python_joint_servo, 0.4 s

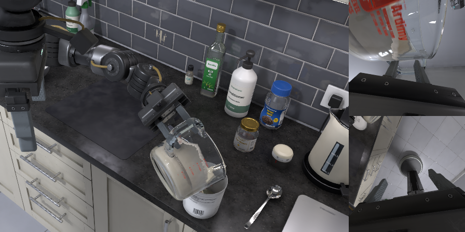R joints 159 -2 -122 103 -34 59 -153, 388 7 1340, 0 0 -100, 0 -100 0, 110. L joints 66 42 -67 88 -18 28 29, 655 106 1202, 29 -96 -3, 74 20 65, 39. Torso joints 832. Camera 488 -435 1679, 20 77 -61, 98 -18 10
right.servo_j([2.771, -0.040, -2.134, 1.803, -0.586, 1.025, -2.679])
right.gripper.move(0.110)
left.servo_j([1.158, 0.735, -1.166, 1.543, -0.309, 0.484, 0.507])
left.gripper.move(0.039)
torso.move(0.832)

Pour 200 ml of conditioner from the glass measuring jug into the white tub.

right.servo_j([2.775, -0.037, -2.132, 1.806, -0.586, 1.025, -2.677])
left.servo_j([1.147, 0.778, -1.253, 1.678, -0.224, 0.378, 0.313])
left.gripper.move(0.079)
